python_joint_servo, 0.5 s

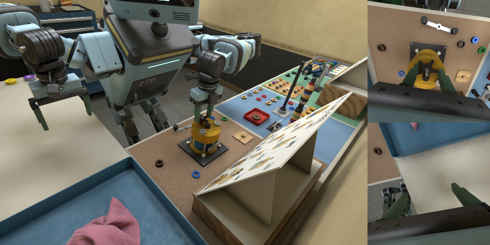R joints 68 128 -22 131 124 -82 20, 295 -439 211, 0 0 -100, 0 -100 0, 110. L joints 137 8 -91 93 -77 90 77, 468 -32 142, 0 0 -100, 12 99 0, 48. Torso joints 292. Base. Camera 862 -513 577, -57 55 -61, 66 75 6
right.servo_j([1.181, 2.233, -0.390, 2.286, 2.169, -1.428, 0.352])
right.gripper.move(0.110)
left.servo_j([2.399, 0.144, -1.591, 1.615, -1.341, 1.577, 1.348])
left.gripper.move(0.048)
torso.move(0.292)
base.move(0.000, 0.000, 0.000)

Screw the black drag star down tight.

right.servo_j([1.182, 2.234, -0.387, 2.285, 2.171, -1.430, 0.352])
left.servo_j([2.344, 0.134, -1.526, 1.591, -1.390, 1.635, 0.243])
left.gripper.move(0.038)
torso.move(0.291)
